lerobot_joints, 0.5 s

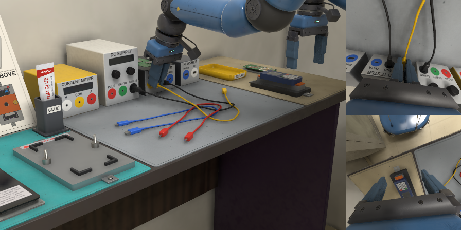R joints -19 9 106 0 -115 19, 454 -86 101, 0 0 -100, 0 100 0, 94. L joints 0 30 62 -4 -71 10, 690 233 43, 35 6 -94, -18 98 0, 11. Torso joints 792. Base. Camera -399 920 400, 78 -53 -33, -56 -83 0
{"right_j1.pos": -19.2, "right_j2.pos": 8.8, "right_j3.pos": 106.4, "right_j4.pos": 0.0, "right_j5.pos": -115.2, "right_j6.pos": 19.2, "right_grip.pos": 100, "left_j1.pos": 0.3, "left_j2.pos": 30.0, "left_j3.pos": 61.7, "left_j4.pos": -3.7, "left_j5.pos": -71.3, "left_j6.pos": 10.3, "left_grip.pos": 12, "t1.pos": 792.2, "forward.pos": 0.0, "left.pos": 0.0, "turn_left.pos": 0.0}

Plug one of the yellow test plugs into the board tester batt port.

{"right_j1.pos": -19.2, "right_j2.pos": 8.6, "right_j3.pos": 106.8, "right_j4.pos": 0.0, "right_j5.pos": -115.2, "right_j6.pos": 19.2, "right_grip.pos": 100, "left_j1.pos": 0.2, "left_j2.pos": 29.0, "left_j3.pos": 63.3, "left_j4.pos": -3.8, "left_j5.pos": -71.4, "left_j6.pos": 10.4, "left_grip.pos": 25, "t1.pos": 792.3, "forward.pos": -0.8, "left.pos": -0.1, "turn_left.pos": 0.0}
